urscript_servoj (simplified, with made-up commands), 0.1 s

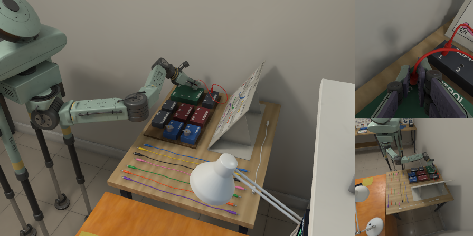R joints -28 94 -93 88 -136 65 71, 513 702 79, 45 66 -60, 84 -55 2, 11. Torso joints 580. Base. Camera 1274 -654 1059, -43 66 -61, 84 54 0
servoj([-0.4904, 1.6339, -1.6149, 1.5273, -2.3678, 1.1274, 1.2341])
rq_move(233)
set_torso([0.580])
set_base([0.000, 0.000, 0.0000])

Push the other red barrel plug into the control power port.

servoj([-0.4938, 1.6228, -1.6230, 1.5182, -2.3630, 1.1213, 1.2300])
rq_move(255)
set_base([0.000, 0.000, 0.0001])
